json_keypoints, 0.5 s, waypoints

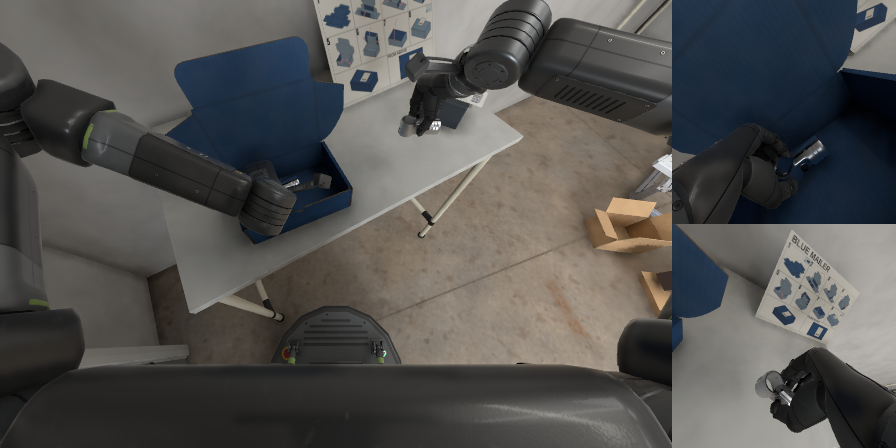R 559 -185 138, 0 0 -100, 99 13 0, 23, tips 15 26 124, 21 63 125, 3 66 125, -13 64 122, -28 61 109. L 454 155 30, 23 11 -97, -88 -41 -26, 25, tips 15 -25 124, 22 -67 126, 4 -63 126, -13 -65 121, -28 -60 110. Base. Head 0 55. Camera 131 -1 484, 45 0 -89, 0 -100 0
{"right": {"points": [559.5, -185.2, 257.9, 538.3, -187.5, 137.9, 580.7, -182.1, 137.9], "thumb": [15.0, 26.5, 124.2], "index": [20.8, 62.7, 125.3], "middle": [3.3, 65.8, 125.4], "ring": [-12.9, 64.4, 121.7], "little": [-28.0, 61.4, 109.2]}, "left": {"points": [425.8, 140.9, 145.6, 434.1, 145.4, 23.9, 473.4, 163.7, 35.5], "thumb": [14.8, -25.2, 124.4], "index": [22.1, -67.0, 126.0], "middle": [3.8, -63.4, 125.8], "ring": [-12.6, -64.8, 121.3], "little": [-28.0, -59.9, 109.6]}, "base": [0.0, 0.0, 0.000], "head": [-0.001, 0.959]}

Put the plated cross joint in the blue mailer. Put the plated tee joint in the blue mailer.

{"right": {"points": [559.5, -185.2, 258.4, 545.5, -186.7, 138.4, 573.5, -183.1, 138.4], "thumb": [14.4, 55.5, 113.3], "index": [20.1, 47.6, 120.2], "middle": [4.3, 54.7, 121.2], "ring": [-12.3, 58.4, 119.8], "little": [-28.0, 61.3, 109.2]}, "left": {"points": [425.8, 140.7, 144.3, 430.9, 143.8, 21.6, 476.8, 165.1, 35.3], "thumb": [14.3, -20.9, 124.4], "index": [22.3, -71.1, 126.3], "middle": [3.8, -68.5, 126.0], "ring": [-12.6, -69.6, 121.3], "little": [-28.0, -64.6, 109.6]}}
